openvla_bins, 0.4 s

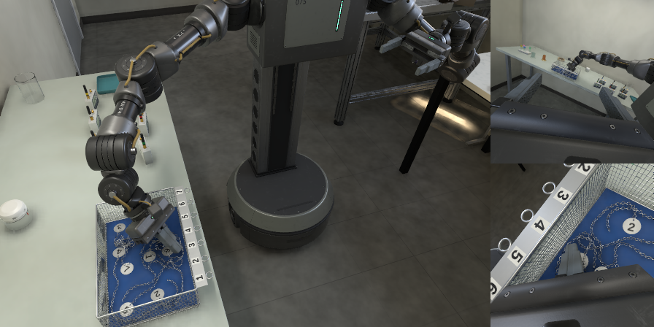R -171 206 848, 53 76 37, -43 62 -66, 0. L 413 -276 913, -84 42 -35, -55 -64 54, 110. Camera 1534, 0 -72 -69

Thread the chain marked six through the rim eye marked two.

124 134 122 129 127 129 3 128 128 128 128 128 128 255
